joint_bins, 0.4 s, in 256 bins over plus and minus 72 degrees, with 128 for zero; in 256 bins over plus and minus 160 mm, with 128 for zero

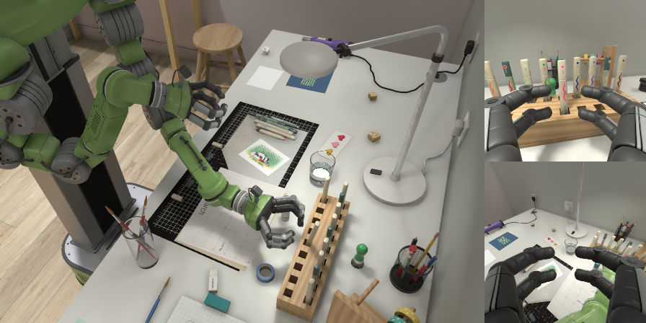R joints -20 -35 93 92 46 -103 115, 502 20 313, 74 53 -42, 58 -82 0, 26, tips 18 -21 131, 18 21 130, -18 21 130, -18 -21 131. L joints -33 12 56 16 71 30 3, 754 -108 101, 99 -13 -1, -13 -99 -5, 39, tips 18 28 131, 18 -27 130, -18 -27 131, -18 27 131. Torso joints 524. Base. Camera 887 -674 973, -30 61 -73, 91 41 -4

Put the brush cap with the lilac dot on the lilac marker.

128 130 125 130 129 127 129 52 128 128 128 128 128 128 128 128 128 128 128 128 138 120 160 108 149 91 97 152 128 137 139 128 118 138 128 118 138 128 138 138 130 128 128 128
